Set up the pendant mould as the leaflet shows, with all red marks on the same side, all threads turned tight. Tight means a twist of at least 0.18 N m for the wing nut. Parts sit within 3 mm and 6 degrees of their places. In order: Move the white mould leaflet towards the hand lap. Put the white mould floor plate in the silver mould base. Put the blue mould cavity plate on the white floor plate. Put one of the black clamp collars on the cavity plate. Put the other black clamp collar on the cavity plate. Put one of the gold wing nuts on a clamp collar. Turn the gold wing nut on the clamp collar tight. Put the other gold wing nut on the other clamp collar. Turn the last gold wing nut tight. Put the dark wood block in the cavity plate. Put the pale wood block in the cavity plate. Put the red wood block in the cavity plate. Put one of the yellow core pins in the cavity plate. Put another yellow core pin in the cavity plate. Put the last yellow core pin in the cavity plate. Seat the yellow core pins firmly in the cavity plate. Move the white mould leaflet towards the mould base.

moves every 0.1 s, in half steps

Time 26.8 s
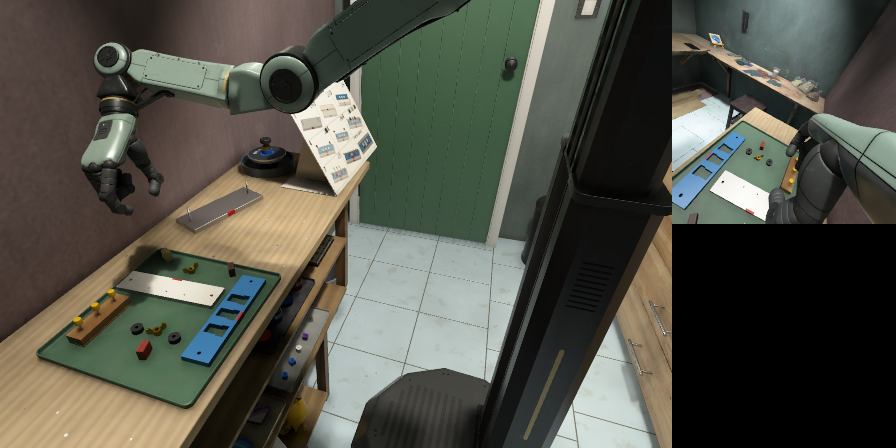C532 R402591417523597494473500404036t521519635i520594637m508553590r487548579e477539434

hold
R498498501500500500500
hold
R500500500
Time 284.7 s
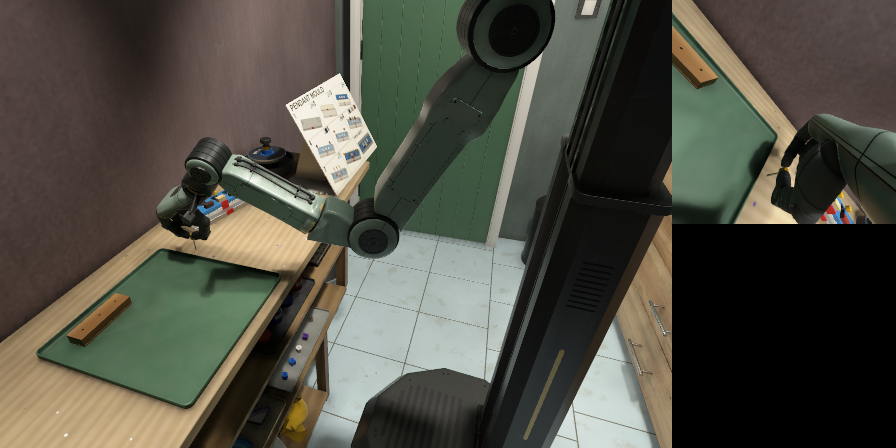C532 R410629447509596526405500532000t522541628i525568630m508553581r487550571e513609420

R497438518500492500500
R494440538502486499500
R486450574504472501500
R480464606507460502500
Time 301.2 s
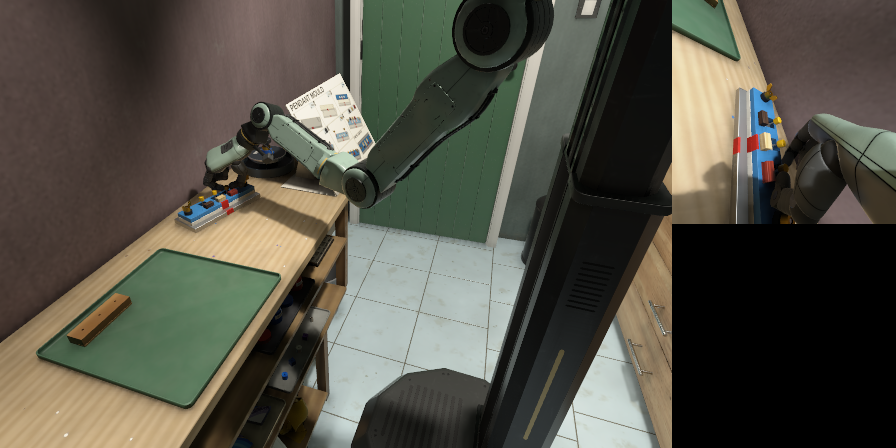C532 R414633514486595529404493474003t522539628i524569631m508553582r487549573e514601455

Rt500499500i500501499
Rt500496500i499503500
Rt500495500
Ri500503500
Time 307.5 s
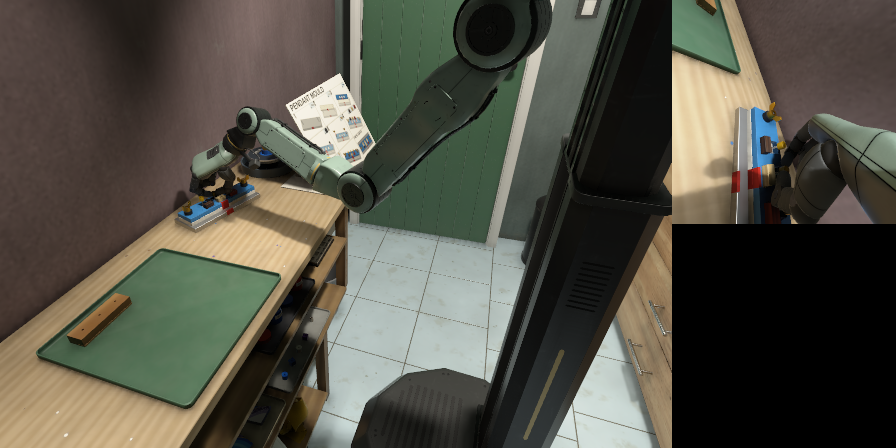C532 R407633504486595529404493474000t522541628i525568631m508552581r487550572e511601451

R501502508
hold
hold
hold
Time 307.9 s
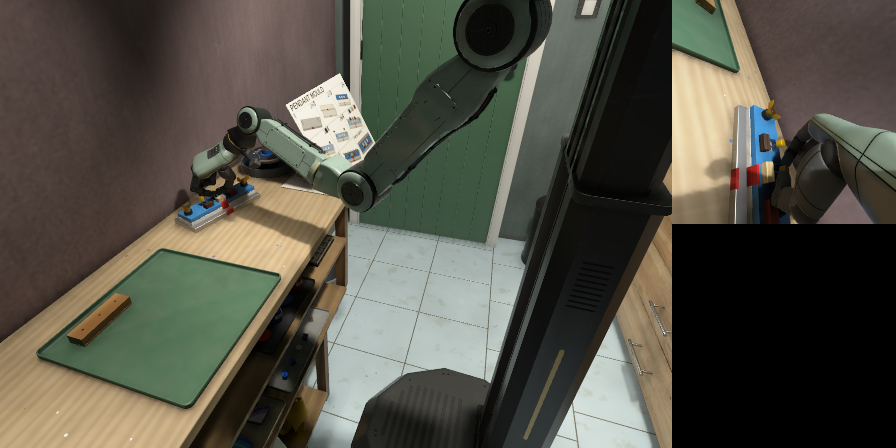C532 R408633505486595529404493474000t522541628i525568631m508552581r487550572e511601451

hold
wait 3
Rt501502500m500501500
Rt501501500i500498499m500501501
Rm500500502r500500501
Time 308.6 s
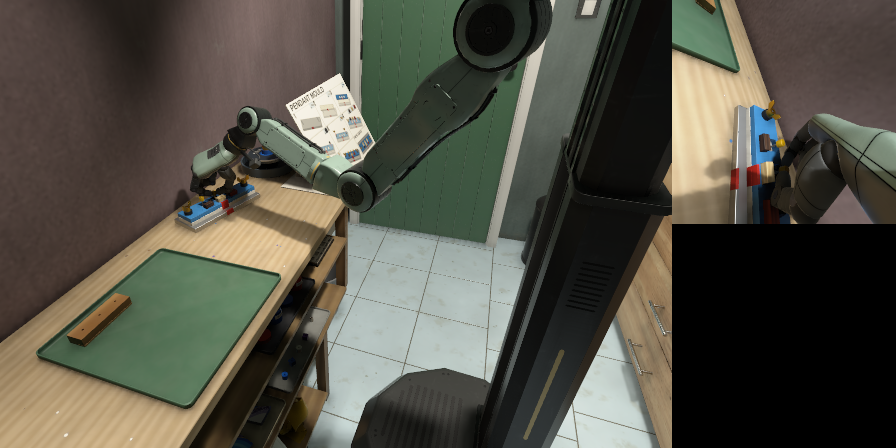C532 R408633505486595529404493474001t522540628i525568631m508553581r487550572e511601451

Rm500500503r500500502
Ri500499499r500500503
Rt500501500r500500502
Ri500499500m500500499r500500499
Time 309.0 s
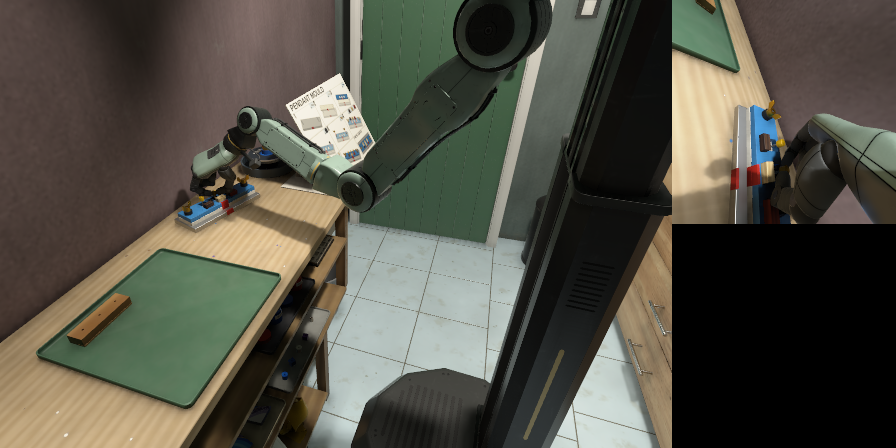C532 R408633505486595529404493474001t522540629i524568631m508553584r487549575e511601451

Rt500499500i500500501r500500498
Ri500501500
Rt500499500
Rt500499500i500501500
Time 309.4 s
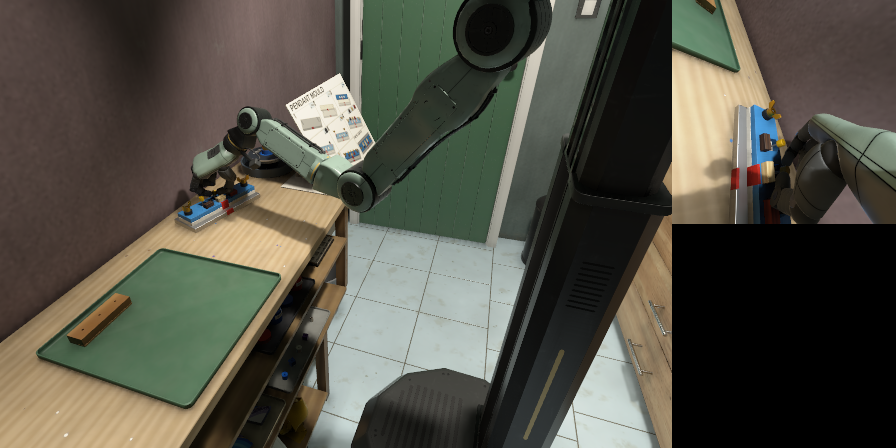C532 R408633505486595529404493474003t522539629i524569631m508553582r487549573e511601451

Rt500496500i500503500
Rt500496500i499504500
Ri499504500m500500501r500500501
hold
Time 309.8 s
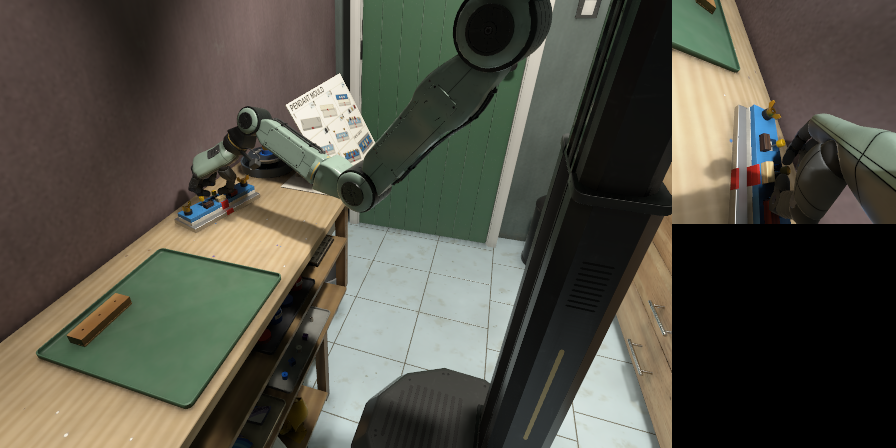C532 R407633505486595529404493474009t522535628i524574631m508553583r487549574e511601451

hold
hold
R500498500t501497500i500503499m500500502r500499503
R500494500m500499504r500499504
R500484500t501497500m500499504r500499504
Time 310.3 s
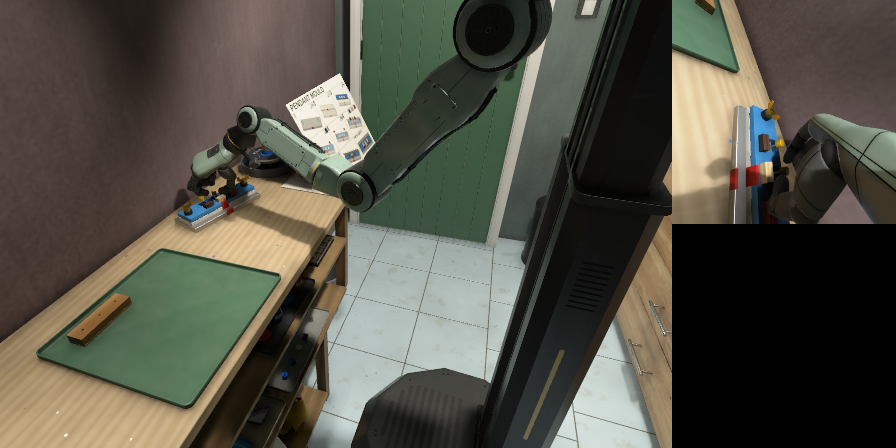C532 R408632505486595529404493474012t523533628i524576630m508552586r487548577e511601452

R500474500t500499500i500502500m500500504r500500503
R500464500t500501500
R499458503498502501500t499499500i499504500
R499462515488518496500
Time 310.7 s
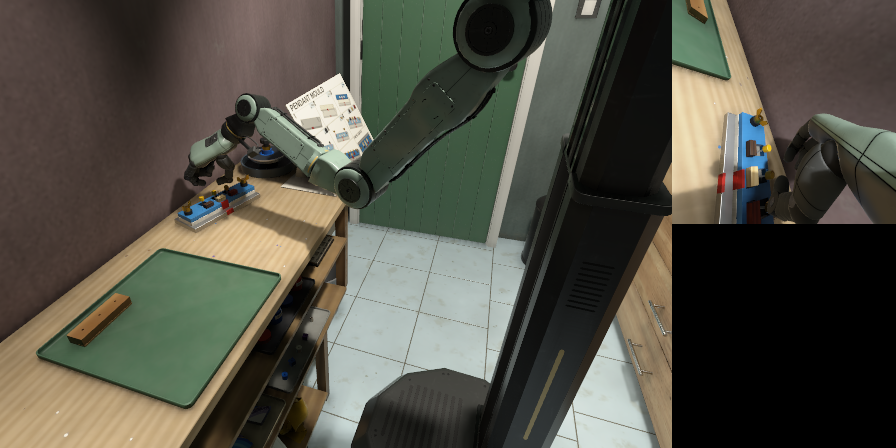C532 R407624505486595528403493477015t522532628i523579630m508552589r487549579e509599453

R498472532476536491500
R497482541467544490500
R497490543465546490500
R499492536473538494500
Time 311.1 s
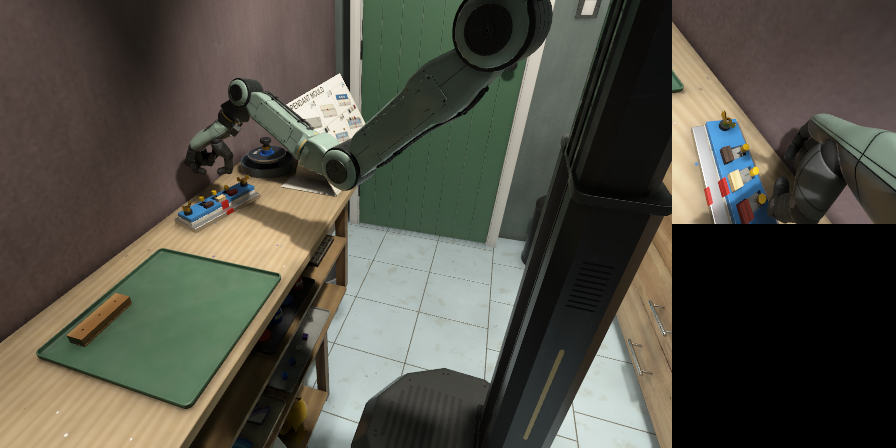C532 R407621513499600506401499510016t522532628i523581630m508552589r487549579e503591460

R500494525482528497500
R499496511492514501500
R501498502498504501500
hold
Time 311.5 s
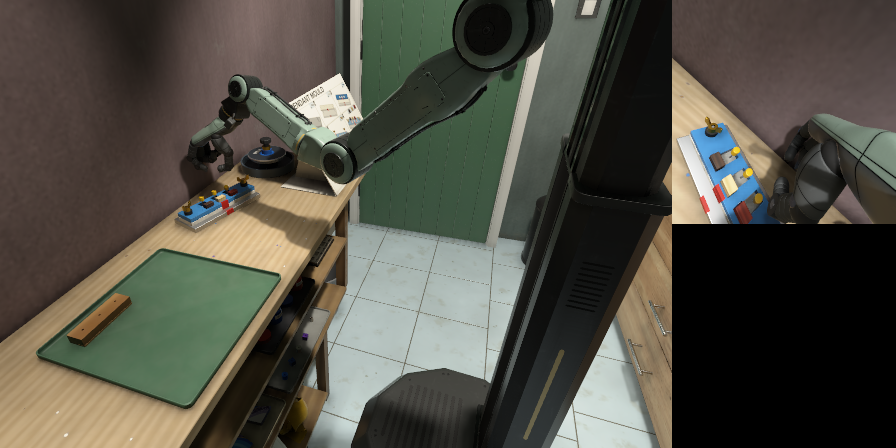C532 R407620515500600500402500520016t522532628i523581630m508552589r487549579e502589463

R500500500
hold
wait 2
R508506499504518501500
R516512499509538503500
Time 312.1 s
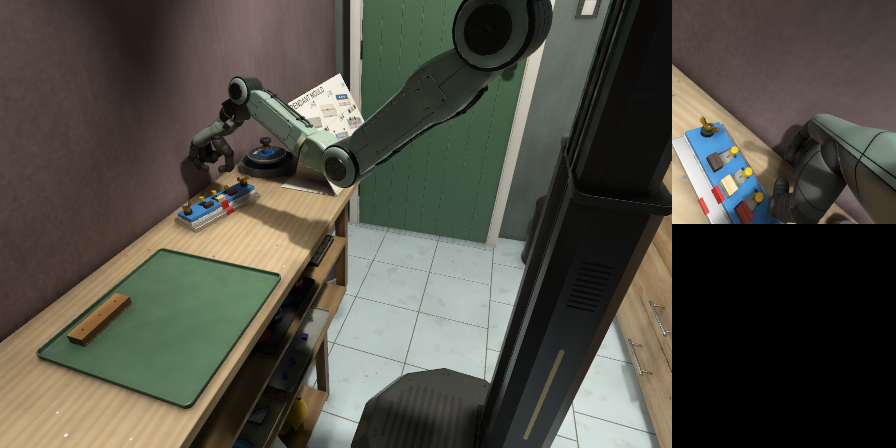C532 R409621515500600502404499529016t522532628i523581630m508552589r487549579e502590461

R522518495513552502500
R523518494517564501500
R526520496518566498500
R524520496518564496500
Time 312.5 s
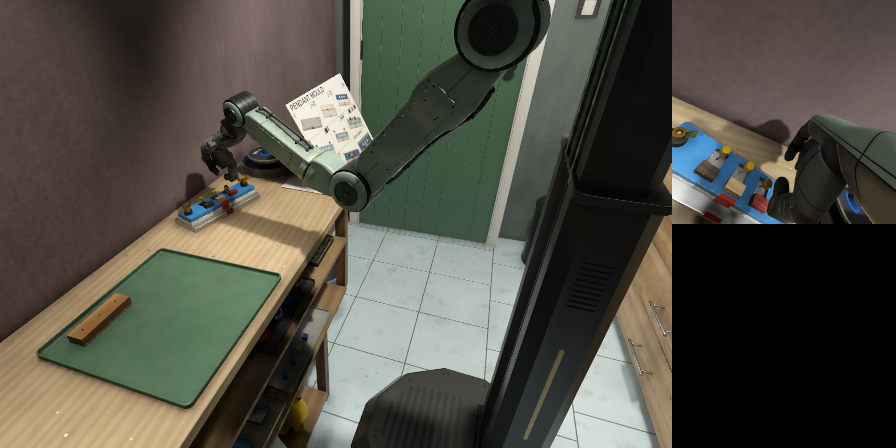C532 R414625515503599513428493569016t522532628i523581630m508552589r487549579e507599449

R518516498515552495500
R512512498511536494500
R506516498505520496500
R502522499
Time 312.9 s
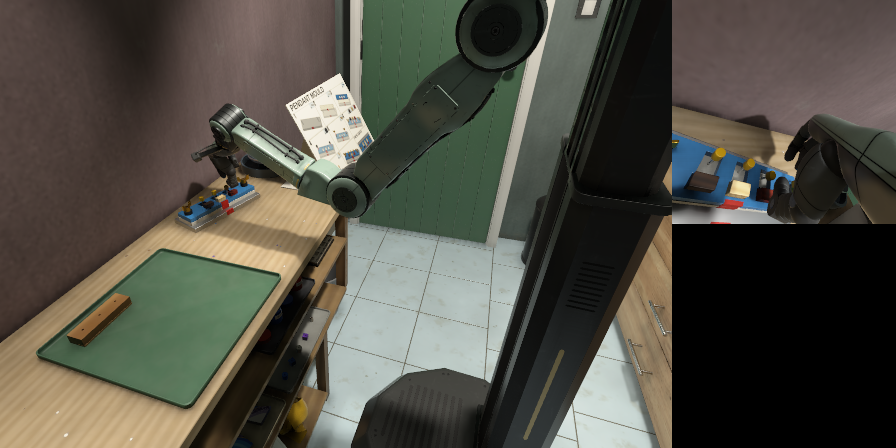C532 R417628515509598518445490583016t522532628i523581630m508552589r487549579e505600444

R500522500
R500514500
R500508500
R500506500
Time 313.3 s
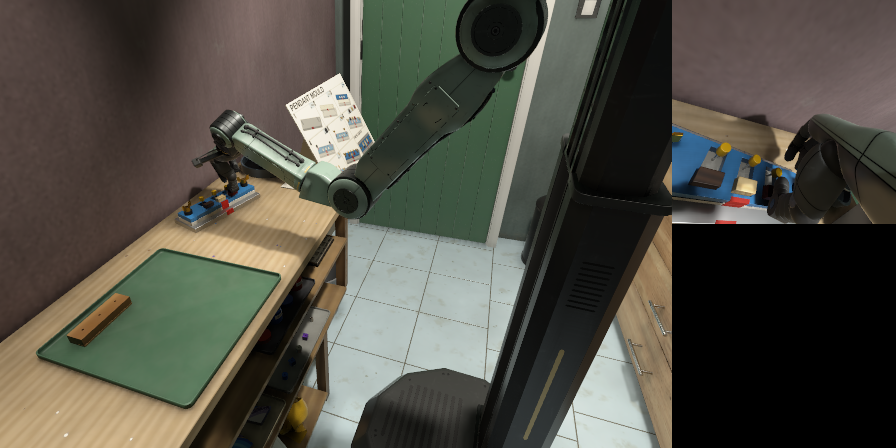C532 R417631515509598518445490583016t522532628i523581630m508552589r487549579e505600444

hold
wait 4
R498498501
R496498501
R494500502
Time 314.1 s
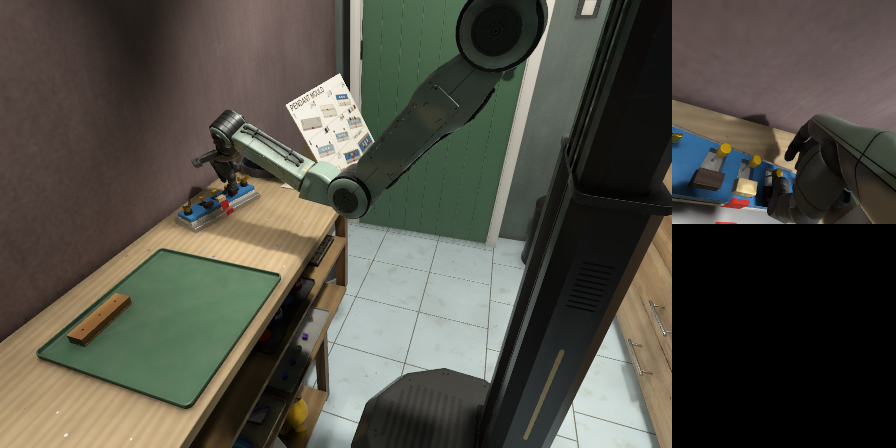C532 R416631515509598518445490583016t522532628i523581630m508552589r487549579e505600444

hold
R499500503
hold
hold
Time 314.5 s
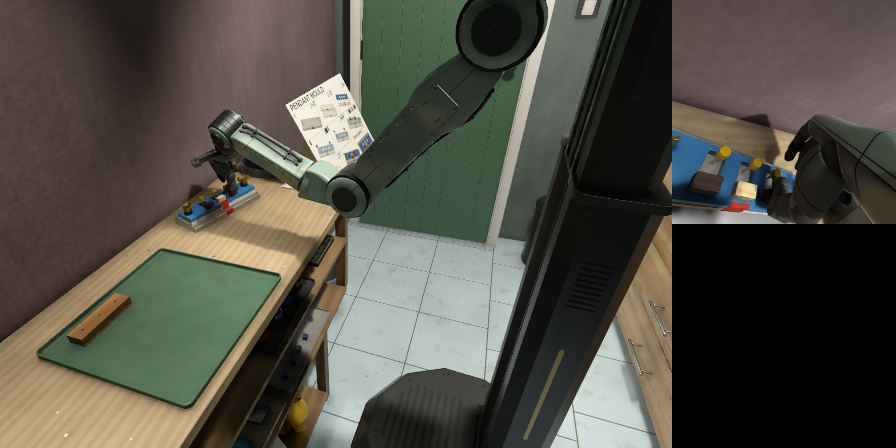C532 R416632516509598518445490583016t522532628i523581630m508552589r487549579e505600444

hold
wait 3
R498500501
hold
R496498501
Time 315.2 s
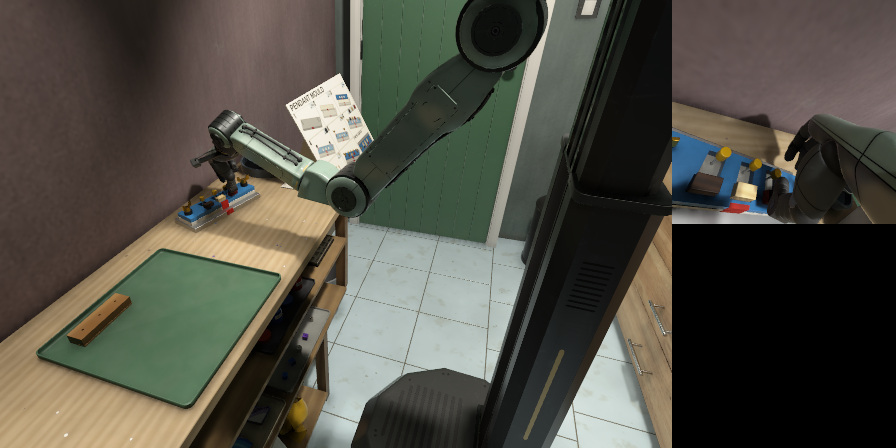C532 R415632516509598518445490583016t522532628i523581630m508552589r487549579e505600444

hold
hold
R500500500
hold
hold
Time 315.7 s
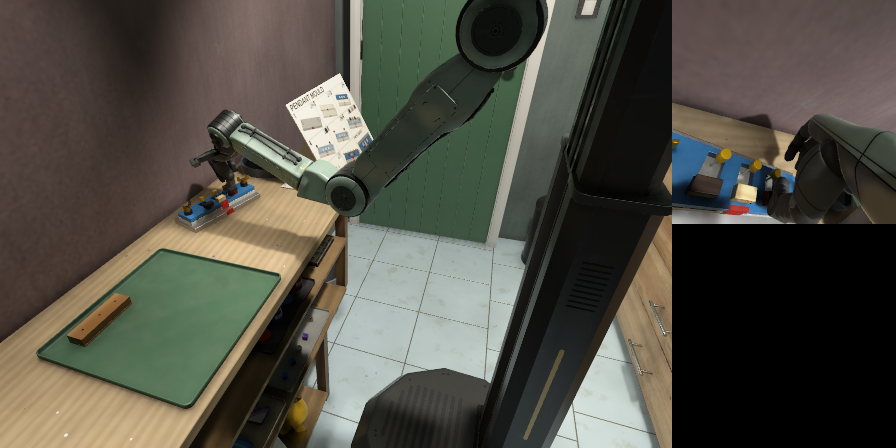C532 R415632516509598518445490583016t522532628i523581630m508552589r487549579e504599445

hold
hold
hold
R503500497
R504500492
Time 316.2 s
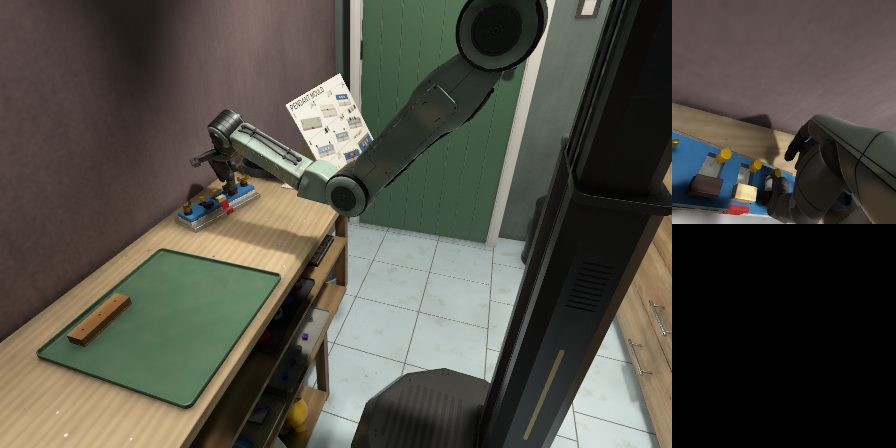C532 R415631516509598518445490583016t522532628i523581630m508552589r487549579e504600444

R498500488
R491500486
R485500488
R480500492
